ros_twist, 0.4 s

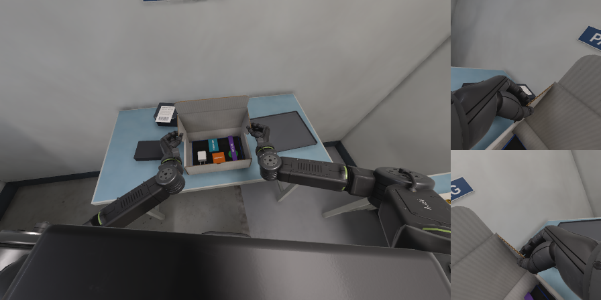R 541 -68 195, 68 69 -25, 71 -70 1, 2, tips 13 30 104, 17 45 106, 3 45 106, -10 42 101, -23 40 92. L 485 205 194, 90 -36 -25, -37 -93 -1, 2, tips 12 -33 104, 17 -48 105, 4 -48 107, -10 -47 102, -23 -42 92. Base. Head 4 58. Camera 122 5 680, 53 3 -85, 6 -100 0

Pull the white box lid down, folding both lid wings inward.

right_twist: {linear: {x: -0.070, y: -0.013, z: -0.098}, angular: {x: 0.00, y: 0.00, z: -0.02}}
right_gripper: {position: 0.000}
right_thumb: {thumb_x: 0.000, thumb_y: 0.000, thumb_z: 0.000}
right_index: {index_x: 0.000, index_y: 0.000, index_z: 0.000}
right_middle: {middle_x: 0.000, middle_y: 0.000, middle_z: 0.000}
right_ring: {ring_x: -0.003, ring_y: 0.000, ring_z: 0.000}
right_little: {little_x: 0.000, little_y: 0.000, little_z: 0.000}
left_twist: {linear: {x: -0.066, y: -0.018, z: -0.098}, angular: {x: 0.01, y: 0.00, z: 0.02}}
left_gripper: {position: 0.000}
left_thumb: {thumb_x: 0.000, thumb_y: 0.000, thumb_z: 0.000}
left_index: {index_x: 0.000, index_y: 0.000, index_z: 0.000}
left_middle: {middle_x: -0.001, middle_y: 0.001, middle_z: 0.000}
left_ring: {ring_x: 0.001, ring_y: 0.003, ring_z: 0.000}
left_little: {little_x: 0.000, little_y: 0.000, little_z: 0.000}
cmd_vel: {linear: {x: 0.000, y: 0.000}, angular: {z: 0.000}}
head: {pan: 0.00, tilt: 0.00}
